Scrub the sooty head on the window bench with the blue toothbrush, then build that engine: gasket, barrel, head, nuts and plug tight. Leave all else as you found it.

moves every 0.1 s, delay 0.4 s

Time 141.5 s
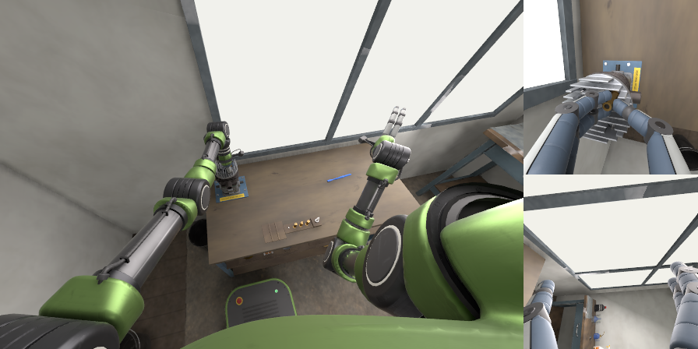C555 R622622391547500588500400500126t500413639i512586640m488585640e562653278 L459688396503596528494529404000t500510645i512493647m488494646e450612312

L499497500493566514500
L499497500492566512500
L499497500492566511500
L499497500493566509500
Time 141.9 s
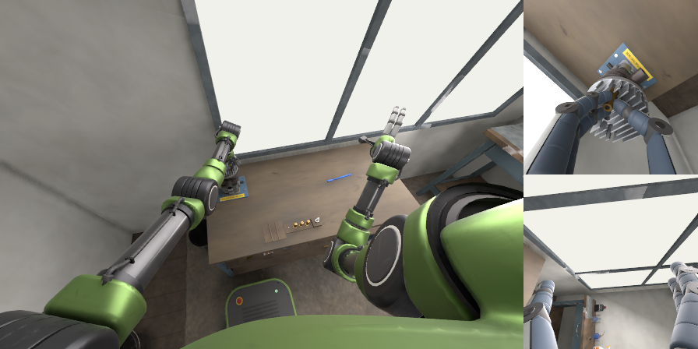C555 R622622391547500588500400500126t500413639i512586640m488585640e562653278 L459687397505598520417515446000t500511645i512493646m488494646e456613311

L499497500493567507500
L499497499494567505500
L499497499494567503500
L499497499495567501500
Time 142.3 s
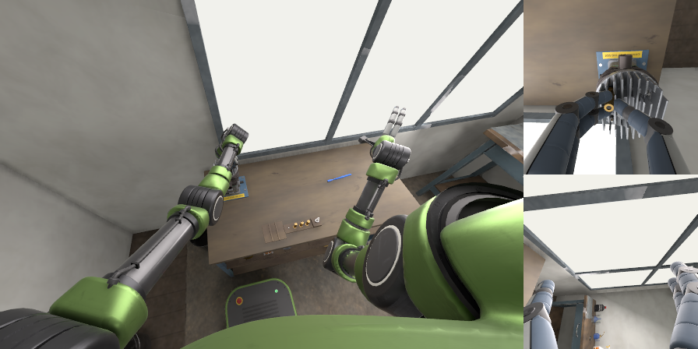C555 R622622391547500588500400500126t500413639i512586640m488585640e562653278 L459687397503600507402501522000t500511645i512493646m488495646e457621305

L500497499496563500500
L499497499498544499500
hold
L499497498500507499500
